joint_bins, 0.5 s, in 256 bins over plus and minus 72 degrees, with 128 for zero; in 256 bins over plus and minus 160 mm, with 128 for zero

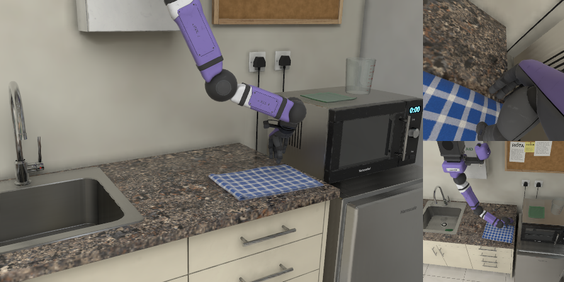R joints 22 18 61 -75 -54 -20, 425 24 950, -1 -3 -100, 35 94 -3, 50, tips 15 15 122, 21 80 123, 4 81 123, -13 81 119, -28 82 106. Torso joints 551. Base. Camera -535 -1159 1451, 48 83 -28, 87 -50 1

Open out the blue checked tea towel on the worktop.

125 138 108 133 128 111 148 129 127 128 128 130 128 128 130 127 128 130 128 128 129 127 128 128 128 128
